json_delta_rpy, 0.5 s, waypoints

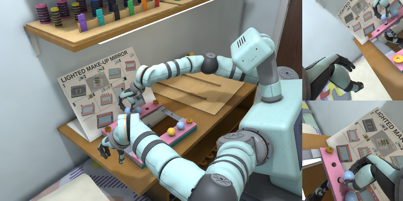R 658 155 91, 0 0 -100, 96 26 0, 24, tips 12 21 104, 17 57 105, 3 57 105. L 467 427 136, 0 -1 -100, -100 -8 1, 42, tips 12 -12 104, 18 -66 105, 3 -67 105. Base. Camera -12 802 754, 53 -64 -56, -79 -61 -5

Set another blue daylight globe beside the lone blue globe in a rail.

{"right": {"position": {"x": 0.3, "y": 1.1, "z": -12.1}, "rotation": {"roll": 0.0, "pitch": 0.1, "yaw": 0.0}, "grip": 0.10, "thumb": {"thumb_x": 0.2, "thumb_y": 8.4, "thumb_z": -2.0}, "index": {"index_x": -0.4, "index_y": -5.3, "index_z": -1.2}, "middle": {"middle_x": 0.3, "middle_y": -4.0, "middle_z": -1.2}}, "left": {"position": {"x": 0.0, "y": 0.0, "z": 0.2}, "rotation": {"roll": 0.1, "pitch": 0.0, "yaw": 0.0}, "thumb": {"thumb_x": -0.2, "thumb_y": -0.8, "thumb_z": 0.1}, "index": {"index_x": 0.0, "index_y": -0.1, "index_z": 0.0}, "middle": {"middle_x": 0.0, "middle_y": 0.0, "middle_z": 0.1}}, "base": {"forward": -0.1, "left": -0.1, "turn_left": 0.0}}
